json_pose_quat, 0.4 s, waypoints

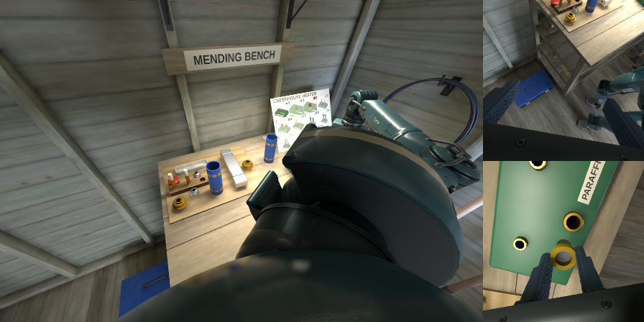R 29 -729 175, 0 1 -100, -99 11 0, 30. L 377 246 345, 16 -67 -73, -98 -20 -2, 110. Base. Head -57 41. Camera 75 -71 581, 41 -63 -66, -84 -54 0
{"right": {"position": [0.029, -0.729, 0.175], "rotation": [0.002, -0.667, 0.745, 0.002], "gripper": 0.030}, "left": {"position": [0.377, 0.246, 0.345], "rotation": [0.225, 0.718, -0.590, 0.294], "gripper": 0.110}, "base": [0.000, 0.000, 0.000], "head": [-0.997, 0.720]}

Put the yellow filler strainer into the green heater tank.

{"right": {"position": [0.005, -0.745, 0.144], "gripper": 0.025}, "left": {"position": [0.377, 0.245, 0.345], "rotation": [0.226, 0.718, -0.590, 0.293]}}
